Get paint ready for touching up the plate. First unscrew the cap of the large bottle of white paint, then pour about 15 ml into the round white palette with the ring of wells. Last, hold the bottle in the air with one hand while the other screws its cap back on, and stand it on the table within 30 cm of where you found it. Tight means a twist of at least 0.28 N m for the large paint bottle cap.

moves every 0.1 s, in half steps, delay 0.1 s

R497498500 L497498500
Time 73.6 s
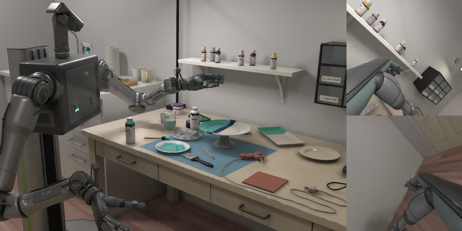C516 R472658506597520485482518403114t518487647i525624648m505625649r485625645l467623622e345670546 L558595745587505451451520415114t518513647i525376648m505376649r485375645l467377622e446638802

R497496500 L497496500
R497488500e503492500 L497488500e501492499
R500478500e503480500 L497476500e501482496
R500466500e503468503 L497464500e501470496
R499456499e501458501 L497454500e501460496
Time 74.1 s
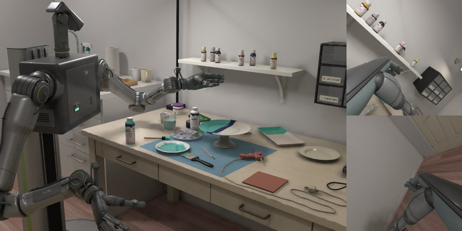C516 R472656506597520485482518403114t518487647i525624648m505625649r485625645l467623622e346666546 L558592745587505451451520415114t518513647i525376648m505376649r485375645l467377622e446635802

R497446500e503450497 L497446500e504450499
R497436500e504446493 L499436499e507442501
R497440500e504448496 L499438499e506444500
R499442499e504448496 L497440500e504446499
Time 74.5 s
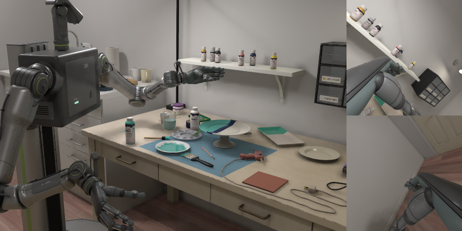C516 R472646506597520485482518403114t518487647i525624648m505625649r485625645l467623622e346657545 L558583745587505451451520415114t518513647i525376648m505376649r485375645l467377622e447625802

R499448499e503450500 L497446500e501450499
R499450499e501450501 L497448500e500454497
R497450500e503450503 L497448500e500454497
R497448500e501450501 L497448500e500452497
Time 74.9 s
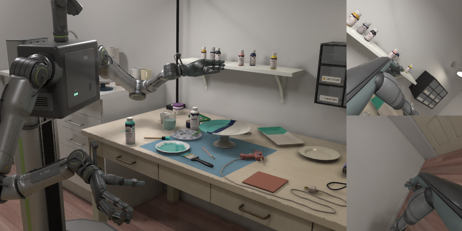C516 R472637506597520485482518403114t518487647i525624648m505625649r485625645l467623622e346648545 L558573745587505451451520415114t518513647i525376648m505376649r485375645l467377622e447616802

R499448501e503450503 L497448500e500452497
R499448499e503450500 L497446500e501452496
R499446499e503450500 L497446500e503450497
R499448499e503450500 L497446500e501452496
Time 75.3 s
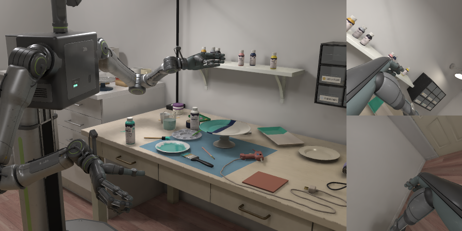C516 R472628506597520485482518403114t518487647i525624648m505625649r485625645l467623622e346639545 L558564745587505451451520415114t518513647i525376648m505376649r485375645l467377622e447607802

R497448500e501450501 L497446500e501452496
R497448500e501450501 L497446500e501452496
R497448500e501450501 L497446500e501452496
R497448500e503450503 L497448500e501452496
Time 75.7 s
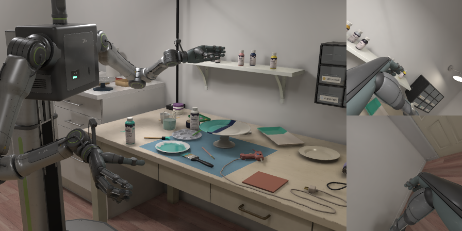C516 R472618506597520485482518403114t518487647i525624648m505625649r485625645l467623622e346630545 L558555745587505451451520415114t518513647i525376648m505376649r485375645l467377622e447597802

R499448499e504450501 L497446500e501452496
R499448499e503450500 L497448500e501452496
R497446500e503450500 L497446500e503452497
R497448500e503452500 L497448500e501452496
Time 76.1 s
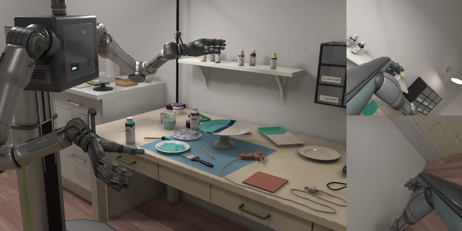C516 R472609506597520485482518403114t518487647i525624648m505625649r485625645l467623622e346621545 L558546745587505451451520415114t518513647i525376648m505376649r485375645l467377622e447588802

R497448500e503452500 L497448500e503454497
R497454500e503454503 L497452500e501458496
R499462499e500456508 L497460500e497464492
R499472499e500466511 L497470500e494474492
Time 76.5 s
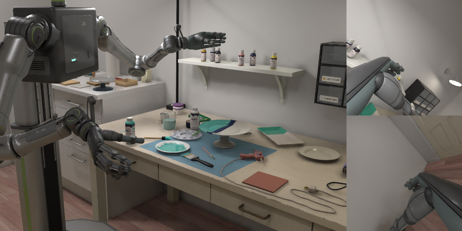C516 R472601506597520485482518403114t518487647i525624648m505625649r485625645l467623622e346612545 L558537745587505451451520415114t518513647i525376648m505376649r485375645l467377622e447580802

hold
hold
hold
hold
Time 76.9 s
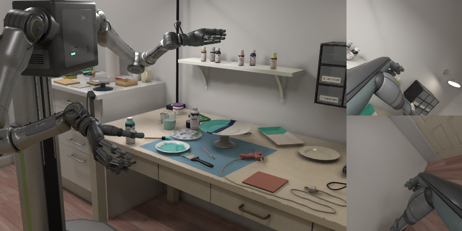C516 R472598506597520485482518403114t518487647i525624648m505625649r485625645l467623622e345610546 L558535745587505451451520415114t518513647i525376648m505376649r485375645l467377622e446578802

hold
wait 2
Li501500500m501500500r500519501l501505503
Li502500500m502500500r500551490l502532507
Li503500500m502500500r502573457l508568489
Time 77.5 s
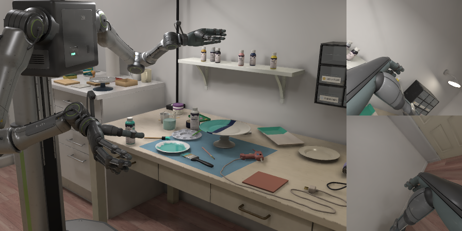C516 R472598506597520485482518403114t518487647i525624648m505625649r485625645l467623622e345610546 L558535745587505451451520415114t518513647i526376649m506376649r485399645l467387627e446578802

Lm502500500r503555438l508569456
Lr502523448l505540446
Ll501508461
Ll500499488
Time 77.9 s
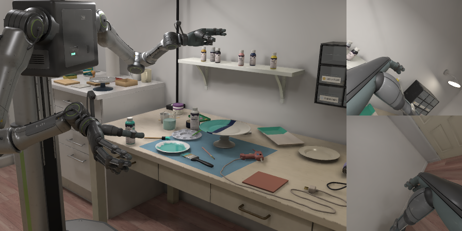C516 R472598506597520485482518403114t518487647i525624648m505625649r485625645l467623622e345610546 L558535745587505451451520415114t518513647i528376648m508376649r488452581l475455576e446578802

Lr500500498l501500498
Ll501500498
Ri501500500m501500500r500482501l501495503
R497498500i502500500m502500500r500449490l502468507
Ri503500500m502500500r502427456l508432489 Ll500499499
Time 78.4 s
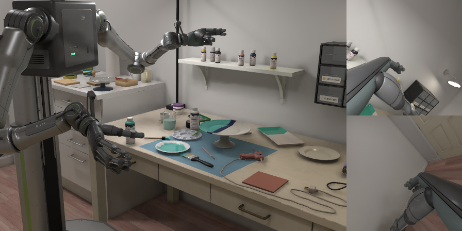C516 R472598506597520485482518403114t518487647i526624649m506625649r485602645l467613627e345610546 L558535745587505451451520415114t518513647i528376648m508376649r488452579l475454572e446578802

Rm502500500r503445438l508431456
Rr502477448l505460446 Ll500500499
Rl501492461
Rl500501488
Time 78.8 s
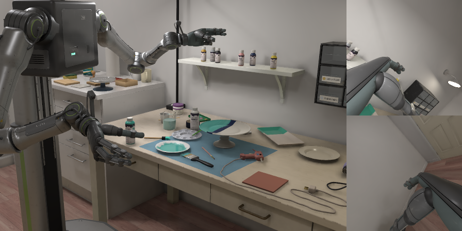C516 R472598506597520485482518403114t518487647i528624648m508625649r488548581l475545576e345609546 L558535745587505451451520415114t518513647i528376648m508376649r488452579l474454571e446578802

Rr500500498l501500498 Lt500499500i500503501m500501500
Rl501500498 L496502504503502503500t500496501i500507501m500504500
L492510511509504506500t500493501m500508500
L486526526516510512500t500492501i500504500m500505500
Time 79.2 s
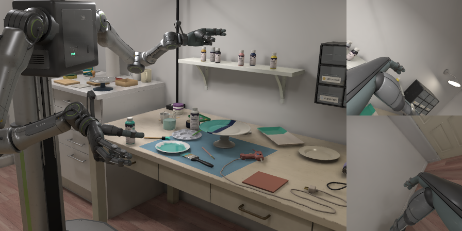C516 R473598506597520485482518403114t518487647i528624648m508625649r488548579l475546573e345609546 L558536746586508450449521416110t518509648i528383650m508380649r488452579l474454571e445576804

Rl500501499 L482542541526516519500i500503499m500505500
L478554554533520526500i500501500m500502500
Rl500500499 L476560560537522530500t500486502i500507501m500508500r500500498l501499498
L473566563540524533500t500499500i500501500m500502500r501500500l501500500
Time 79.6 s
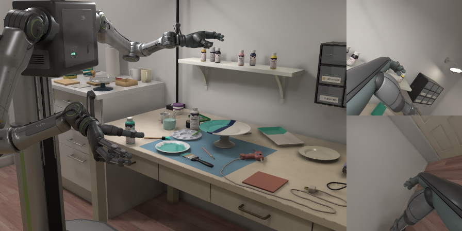C516 R472598506597520485482518403114t518487647i528624648m508625649r488548579l474547572e345609546 L555546754578529444438527427097t518501649i528386650m508385649r488452578l474454571e434556819

L471570564542526537500t500490501i500506500m500505500r500500499l501500499
L471576567543526542500t500506498i500498499m500498500r500500501l500500501
L472580570543526542500t500505499
L473578568537522539500m500498500
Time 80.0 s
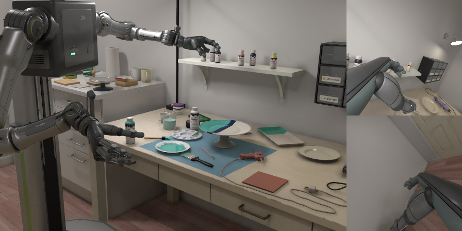C516 R472598506597520485482518403114t518487647i528624648m508625649r488548579l474546571e345609546 L550559764561556444423528443092t518498649i528389649m508388649r488452578l475454571e428534828

L474572564530520535500
L474566558526518531500
L474564556520516528500
L474562553517514525500
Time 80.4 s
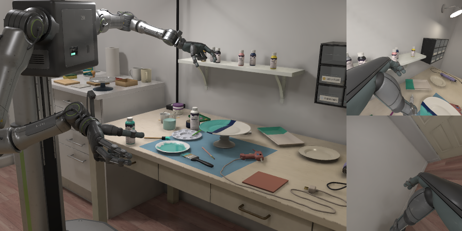C516 R472598506597520485482518403114t518487647i528624648m508625649r488548579l474546571e345610546 L545575777539578450411518459098t518503648i528387649m508386649r488452579l474453571e426519830

L475564551512514522500
L475568551509514520500
L476570554505514518500
L474572553499514516500
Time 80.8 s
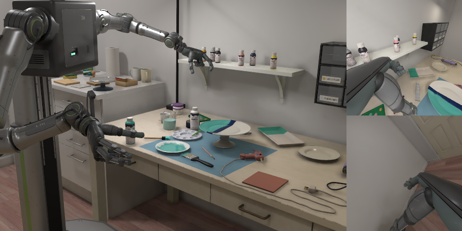C516 R472598506597520485482518403114t518487647i528624648m508625649r488548579l474546571e345610546 L540588787524584452406508468098t518503648i528387649m508386649r488452579l474453571e424524830

L474574553496512513500
L474576550492512509500
L474578547487512507500
L475580546485512505500
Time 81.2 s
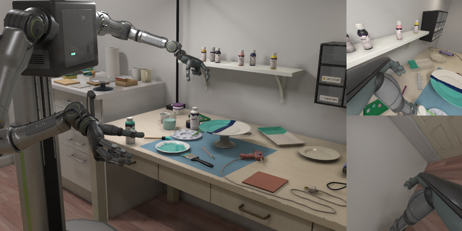C516 R472598506597520485482518403114t518487647i528624648m508625649r488548579l474546571e345609546 L536602796514583446403500475098t518503648i528387649m508386649r488452579l474453571e421536829

L477584541482512502500
L475588540479514499500
L475590532473514496500
L478592520473514493500
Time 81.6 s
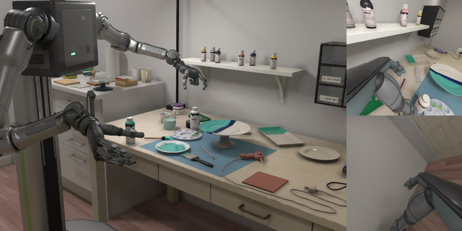C516 R472598506597520485482518403114t518487647i528624648m508625649r488548579l474546571e345609546 L532618803509575435402497483098t518503648i528387649m508386649r488452579l474453571e420554824

L482594510472514492500
L484592493476512491500
L490584473481508493500
L494566463490504496500
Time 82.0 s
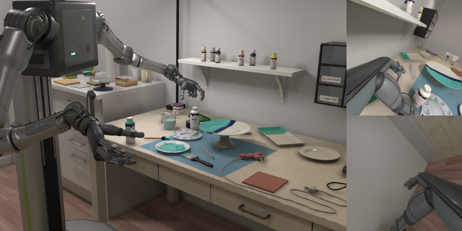C516 R473598506597521485482518403114t518487647i528624648m508625649r488548579l474546571e345609546 L529634802507563423400500490098t518503648i528387649m508386649r488452579l474453571e426572814

L497544466496502499500
L498522479
L497508489
hold
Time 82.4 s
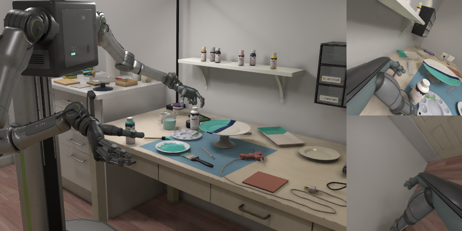C516 R472598506597520485482518403114t518487647i528624648m508625649r488548579l474546571e345609546 L529640798507561421400500491098t518503648i528387649m508386649r488452579l474453571e428577811

L499498499
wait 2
L500502489t500497500i500504500m500503500
L502510474t500495500i500506500m500505500
L505522452i500506500m500505500
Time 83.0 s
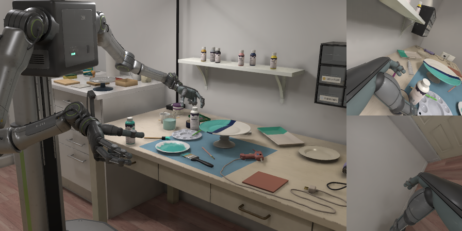C516 R472598506597520485482518403114t518487647i528624648m508625649r488548579l474546571e345610546 L529641797507561421400500491095t518501648i528389649m508388649r488452579l474453571e427578810

L509532433t500496500i500506500m500505500
L510540426t500496500i500506500m500505500
L510542426t500496500i500506500m500505500
L507540438t500496500i500506500m500505500
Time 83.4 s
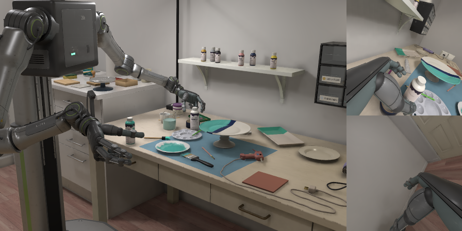C516 R472598506597520485482518403114t518487647i528624648m508625649r488548579l474546571e345610546 L531647786507561421400500491082t518496648i528397649m507395649r488452579l474453571e427584805

L505534449t500496500i500506500m500505500
L501526465t500496500i500505500m500505500
L498516476t500496500i500505500m500505500
L498508487t500496500i500505500m500505500
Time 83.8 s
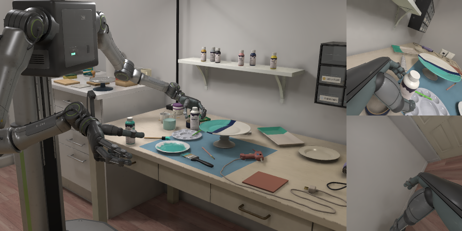C516 R473598506597520485482518403114t518487647i528624648m508625649r488548579l474546571e345610546 L532653777507561421400500491071t518491648i528404649m507401649r488452579l474453571e427589800

Lt500496500i500505500m500505500
Lt500496500i500505500m500505500
Lt500495500i500504500m500505500
Lt500495500i500504500m500505500
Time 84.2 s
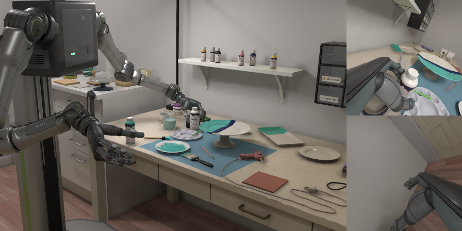C516 R472598506597520485482518403114t518487647i528624648m508625649r488548579l474546571e345609546 L532654776507561421400500491060t518486648i528410649m507407649r488452579l474453571e428590800

Lt500495500i500504500m500505500
Lt500495500i500504500m500505500
Lt500495500i500504500m500505500
Lt500495500i500499500m500505500
